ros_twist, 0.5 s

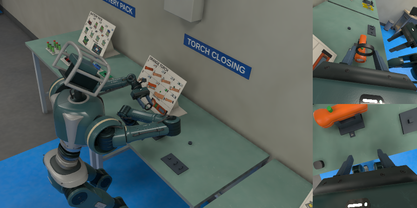R 345 -63 92, 41 -2 -91, -5 -100 0, 72. L 504 77 149, -4 -91 -42, -100 1 8, 52. Base. Camera -503 -1257 1339, 51 64 -58, 80 -60 5

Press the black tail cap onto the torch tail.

right_twist: {linear: {x: 0.000, y: 0.000, z: 0.000}, angular: {x: 0.00, y: 0.00, z: 0.00}}
right_gripper: {position: 0.072}
left_twist: {linear: {x: 0.000, y: 0.000, z: 0.000}, angular: {x: 0.00, y: 0.00, z: 0.00}}
left_gripper: {position: 0.039}
cmd_vel: {linear: {x: -0.010, y: 0.034}, angular: {z: 0.053}}
